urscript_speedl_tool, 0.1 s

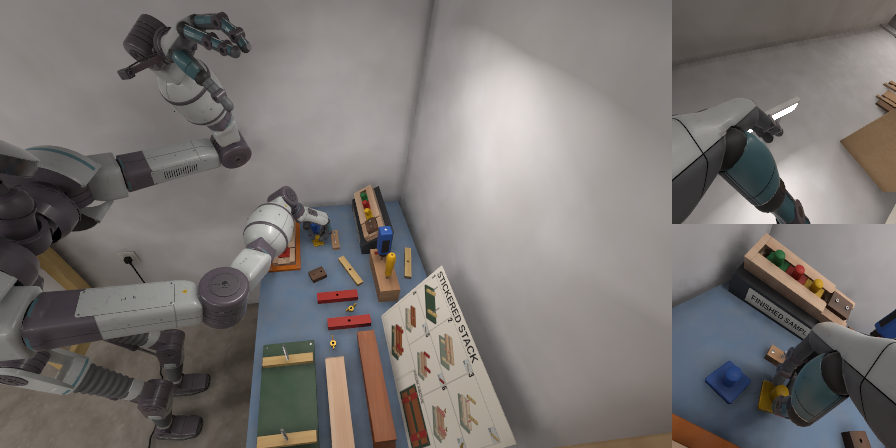R -89 923 871, -1 100 0, 99 1 11, 13, tips 21 38 153, 34 72 156, 9 71 154. L -205 207 610, 75 54 -38, -42 83 36, 119, tips 21 14 152, 30 -130 154, 6 -130 154. Base. Camera 962, -1 70 71, 100 1 0

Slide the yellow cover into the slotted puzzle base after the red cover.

speedl(in_tool([-0.030, -0.031, -0.115, 0.00, 0.00, 0.00]), a=5) # right
rq_move(255) # right
set_thumb([0.000, 0.000, 0.000]) # right
set_index([0.000, 0.000, 0.000]) # right
set_middle([0.000, 0.000, 0.000]) # right
speedl(in_tool([0.000, 0.000, 0.000, 0.00, 0.00, 0.00]), a=5) # left
rq_move(0) # left
set_thumb([0.000, 0.000, 0.000]) # left
set_index([0.000, 0.000, 0.000]) # left
set_middle([0.000, 0.000, 0.000]) # left
set_base([0.000, 0.000, 0.00])
